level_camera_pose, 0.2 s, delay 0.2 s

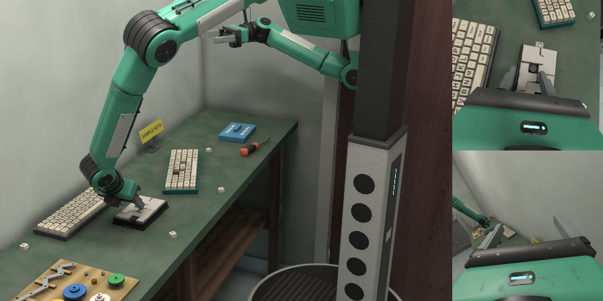R -61 424 1943, -90 2 -44, -44 4 90, 110. L -274 761 1386, 24 77 59, 92 0 -38, 50. Camera 801, -1 40 92, 100 1 0
R485606736410502456456504590110 L432690596524577559592500462050

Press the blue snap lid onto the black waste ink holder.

L432686597524577559593499464050
